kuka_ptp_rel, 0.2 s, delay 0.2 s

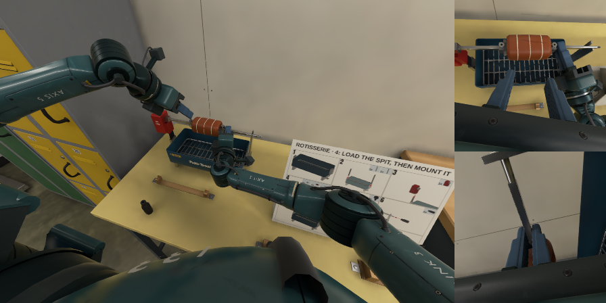R joints 60 -11 -95 63 -32 -66 14, 591 178 215, 97 23 0, 0 1 -100, 8. L joints 89 76 -76 124 -105 68 36, 480 287 338, 61 -16 -78, -25 -97 0, 44. Torso joints 482. Base. Head 18 44. Camera 108 26 593, 68 22 -69, 31 -95 0

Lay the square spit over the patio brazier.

R: PTP_REL {A1 0.06, A2 -0.08, A3 -0.11, A4 -0.12, A5 0.16, A6 0.06, A7 -0.38}
R: GRIP(0.0)
